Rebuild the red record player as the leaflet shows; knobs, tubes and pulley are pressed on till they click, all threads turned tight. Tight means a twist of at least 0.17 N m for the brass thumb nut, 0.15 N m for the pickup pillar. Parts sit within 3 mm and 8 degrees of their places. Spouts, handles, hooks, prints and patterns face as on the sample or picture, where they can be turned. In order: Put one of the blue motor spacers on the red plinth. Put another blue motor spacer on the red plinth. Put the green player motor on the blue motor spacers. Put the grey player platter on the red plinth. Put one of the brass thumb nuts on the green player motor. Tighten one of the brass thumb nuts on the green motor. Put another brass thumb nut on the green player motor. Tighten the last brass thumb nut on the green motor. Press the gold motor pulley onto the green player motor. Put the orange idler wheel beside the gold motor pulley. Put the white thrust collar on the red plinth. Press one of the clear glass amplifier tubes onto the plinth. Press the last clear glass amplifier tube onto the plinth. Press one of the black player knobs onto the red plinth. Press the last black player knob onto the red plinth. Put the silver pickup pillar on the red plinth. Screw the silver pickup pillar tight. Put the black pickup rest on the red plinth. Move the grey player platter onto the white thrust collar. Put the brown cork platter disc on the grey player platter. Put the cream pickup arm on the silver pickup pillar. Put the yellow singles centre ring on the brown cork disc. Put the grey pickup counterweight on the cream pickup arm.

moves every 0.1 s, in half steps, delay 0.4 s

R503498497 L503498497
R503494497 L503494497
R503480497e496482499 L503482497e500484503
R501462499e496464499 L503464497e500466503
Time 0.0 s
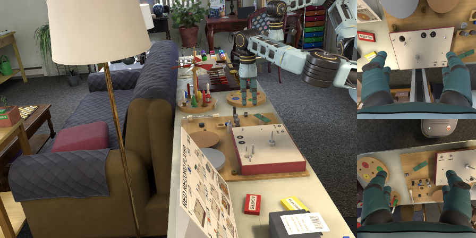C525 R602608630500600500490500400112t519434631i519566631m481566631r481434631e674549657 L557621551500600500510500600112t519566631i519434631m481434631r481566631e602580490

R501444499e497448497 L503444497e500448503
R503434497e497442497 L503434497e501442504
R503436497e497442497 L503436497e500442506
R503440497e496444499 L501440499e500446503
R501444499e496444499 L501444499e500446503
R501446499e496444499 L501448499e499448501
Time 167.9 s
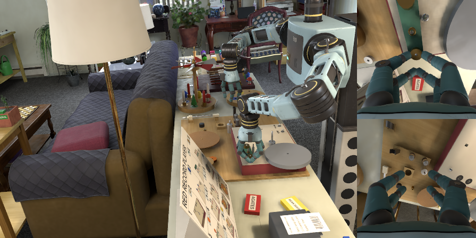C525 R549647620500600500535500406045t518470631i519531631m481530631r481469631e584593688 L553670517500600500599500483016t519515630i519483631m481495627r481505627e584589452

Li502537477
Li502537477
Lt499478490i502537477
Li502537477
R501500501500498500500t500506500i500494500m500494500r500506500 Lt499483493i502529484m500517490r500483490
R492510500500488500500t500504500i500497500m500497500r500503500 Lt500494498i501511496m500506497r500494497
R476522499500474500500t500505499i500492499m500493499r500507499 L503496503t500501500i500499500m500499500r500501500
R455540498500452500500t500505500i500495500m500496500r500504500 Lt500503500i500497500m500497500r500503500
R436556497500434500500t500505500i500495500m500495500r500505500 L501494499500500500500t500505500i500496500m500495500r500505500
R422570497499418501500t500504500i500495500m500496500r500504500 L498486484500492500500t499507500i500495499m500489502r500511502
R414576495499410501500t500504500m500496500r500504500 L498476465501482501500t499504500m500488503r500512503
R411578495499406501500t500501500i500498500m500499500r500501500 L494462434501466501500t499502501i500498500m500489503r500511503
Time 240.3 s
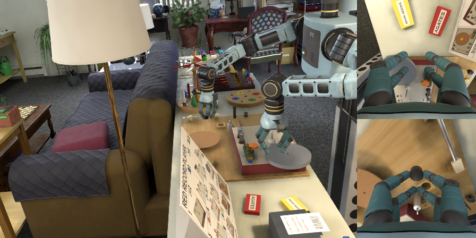C525 R523671625499600499557501582022t518481630i519519631m481507628r481494628e581600675 L569648496501600500400501500034t518525631i519475631m481475631r481525631e634581458

R661504430
R661510430
R660512429
R661512428
R657510429
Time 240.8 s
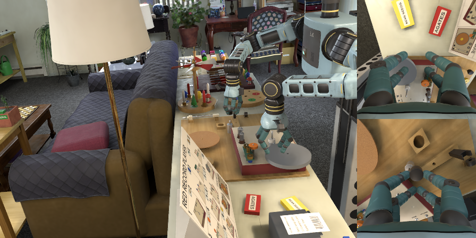C525 R553663612499600500557501582022t518481630i519519631m481507628r481494628e584600681 L569648496501600500400501500034t518525631i519475631m481475631r481525631e634581458

R650510433
R625508445
R594506460
R555502478
hold
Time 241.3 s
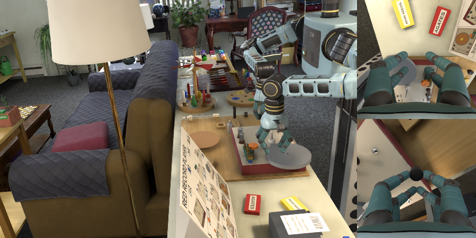C525 R582665599499600500558500582022t518481630i519519631m481507628r481494628e584608673 L569648496501600500400501500034t518525631i519475631m481475631r481525631e634581458

R510500498500500500500
hold
hold
hold
hold
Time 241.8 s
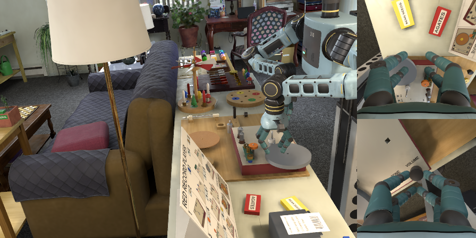C525 R603667589500600500558500582022t518481630i519519631m481507628r481494628e583615663 L570648496501600500400501500034t518525631i519475631m481475631r481525631e634580458

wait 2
R500502503
R500504503
R501508504
R501508504
R503510503499500499500
R503510503
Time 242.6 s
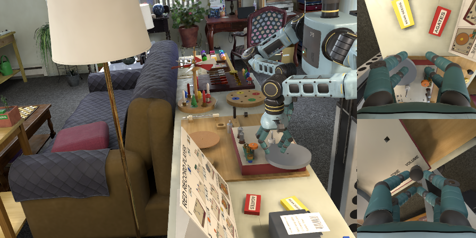C525 R603667589500600500558500582022t518481630i519519631m481507628r481494628e583615662 L569648496501600500400501500034t518525631i519475631m481475631r481525631e634581458

R503512503
R501512501
R501512501
R501512501
R501512501
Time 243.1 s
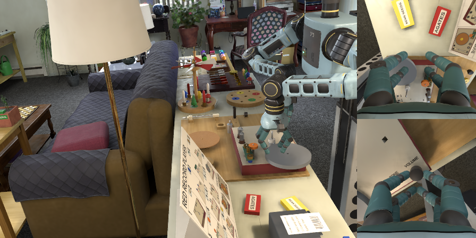C525 R603669589500600500558500582022t518481630i519519631m481507628r481494628e584616663 L569648496501600500400501500034t518525631i519475631m481475631r481525631e634581458

R501514501t500508498i500486495
hold
R501506501
hold
hold
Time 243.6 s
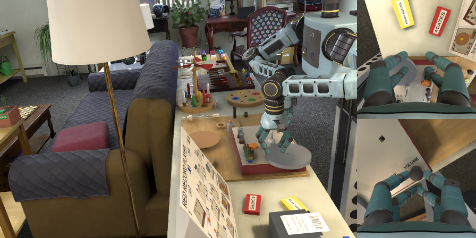C525 R603672589500600500558500582022t518481630i519519631m481507628r481494628e584616663 L569648496501600500400501500034t518525631i519475631m481475631r481525631e634581458

Rt500504499i500493498m500497499r500503499
R501500501t500499500i500501500m500499500r500499500
Rt500498500i500502500m500502500r500498500
R501496501t500496500i500504500m500504500r500496500
R503488503t500496500i500504500m500505500r500496500
R503480503
R503474503t501500500i500501500m500510502r500490502
R501476501t500501500m500510502r500489502
R501482501m500509502r500490502
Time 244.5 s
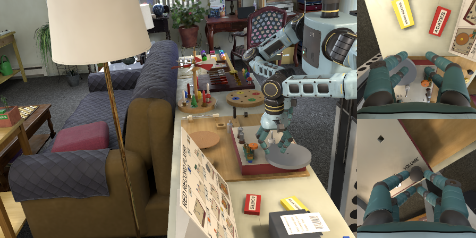C525 R603672589500600500558500582028t518478631i519522631m481509628r481491628e585617663 L569648496501600500400501500034t518525631i519475631m481475631r481525631e634581458

Rm500506501
Rr500496501
Rt500505500i500494500m500495500r500505500
Rt500511500i500488500m500489500r500511500
Rt500511500i500488500
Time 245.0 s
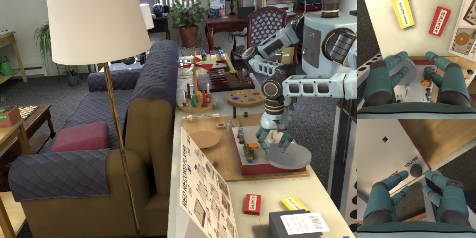C525 R603668589500600500558500582031t518477631i519524631m481520630r481480630e584615663 L569648496501600500400501500034t518525631i519475631m481475631r481525631e634581458

Rt500504499i500493498m500495499r500506498
R501500501t500513494i500479490m500480491r500521490
Rt500505499i500492498m500493498r500507498
Rt500512495i500482492m500483492r500517492
Rt500497503i500506504m500504503r500495504
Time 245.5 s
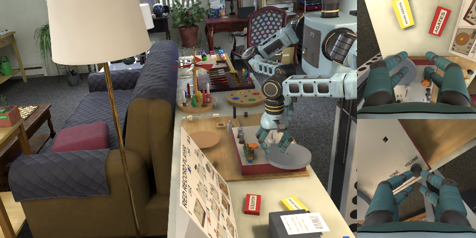C525 R603668589500600500558500582010t518487631i519514631m481513631r481487631e584615663 L569648496501600500400501500034t518525631i519475631m481475631r481525631e634581458

Rt500498501i500502501m500501501r500499501
Rt500495502i500506503m500505502r500494503
R501502501t500498501m500503502r500496502
Rm500502501r500497501
R501504501
R503506503
R503512503
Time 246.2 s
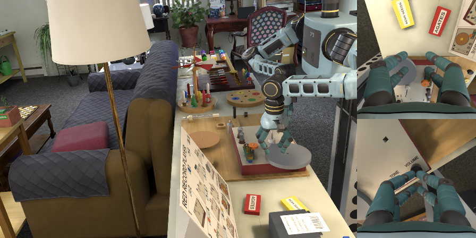C525 R603668589500600500558500582001t518490630i519508630m481508630r481492630e584615663 L569648496501600500400501500034t518525631i519475631m481475631r481525631e634581458

R503516503
R503522503
R503526503500500500500
R501528501
Rt501500501i500501501
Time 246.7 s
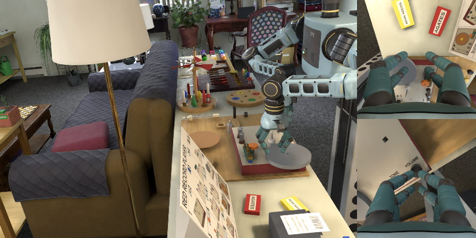C525 R603669589500600500558500582005t518489631i519510631m481510631r481489631e584615663 L570648496501600500400501500034t518525631i519475631m481475631r481525631e634580458

Rt500501500i500498500m500496499r500504499
R501528504t500504498i500492497m500491496r500509496
Rt500508497i500486495m500486493r500514493
Rt500510496i500483493m500485492r500515492
Rt500512495i500481491m500481489r500519489
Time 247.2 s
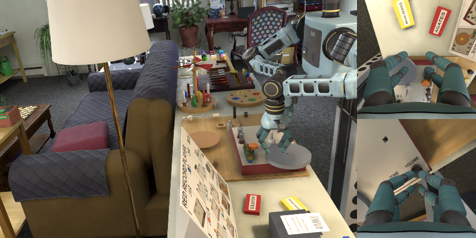C525 R603669589498600500557501582006t518489630i519511630m481510631r481489631e584616663 L570648496500600500400500500034t518525631i519475631m481475631r481525631e634580458

R506516508t500512496i500483491m500479488r500521488
R506508508t500512495i500482490m500479487r500521487
R506502508t500511496i500485492m500482489r500519489
Rt500504500i500495498m500492496r500508496
Rt500496503i500507503m500505501r500495501 L493500510501494501500
